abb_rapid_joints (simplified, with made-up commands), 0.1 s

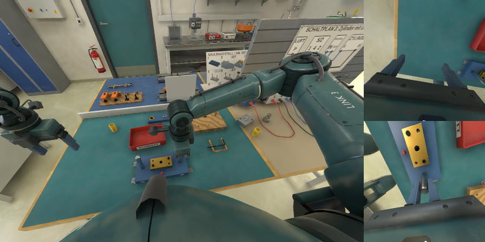R joints 97 24 -109 116 88 -73 2, 352 -50 94, 1 0 -100, 100 0 1, 19. L joints 110 74 -115 109 -86 83 34, 410 369 151, 0 0 -100, 0 -100 0, 95. Torso joints 431. Base. Head -10 45. Camera 109 -14 519, 70 -12 -71, -17 -99 0
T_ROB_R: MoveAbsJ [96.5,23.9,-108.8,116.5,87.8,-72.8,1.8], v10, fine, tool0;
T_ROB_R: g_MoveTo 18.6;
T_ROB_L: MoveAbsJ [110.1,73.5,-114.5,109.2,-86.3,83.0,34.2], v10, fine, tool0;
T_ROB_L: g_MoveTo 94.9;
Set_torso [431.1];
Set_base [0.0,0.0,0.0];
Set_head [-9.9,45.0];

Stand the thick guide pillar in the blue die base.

T_ROB_R: MoveAbsJ [96.4,23.9,-108.6,116.2,88.3,-72.9,1.3], v20, fine, tool0;
T_ROB_R: g_MoveTo 33.8;
Set_base [0.0,0.1,0.0];
